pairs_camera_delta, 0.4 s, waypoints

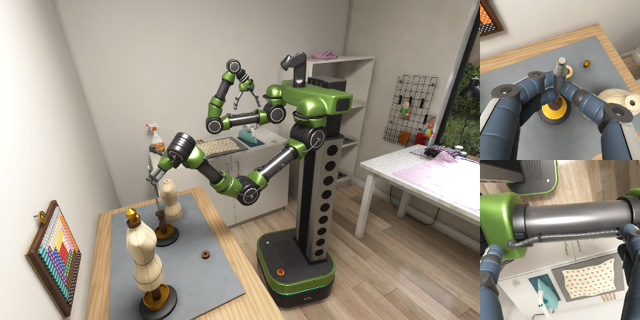R 43 -324 1402, 5 90 43, -98 14 -17, 126, tips 0 -75 146, 12 74 147, -12 74 147. L -342 74 918, -67 66 34, 3 -43 90, 0, tips 0 8 144, 12 -6 146, -12 -9 146. Base. Camera 1599, -5 -90 -43

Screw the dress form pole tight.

R: position x=+0 y=+0 z=+0 | L: position x=-1 y=-1 z=+0 rotation rx=-1.1 ry=-16.9 rz=-7.9 grip=+5 thumb thumb_x=+0 thumb_y=+4 thumb_z=+0 index index_x=+0 index_y=-4 index_z=+0 middle middle_x=+0 middle_y=-4 middle_z=+0 | base forward=+0 left=+0 turn_left=+0.0
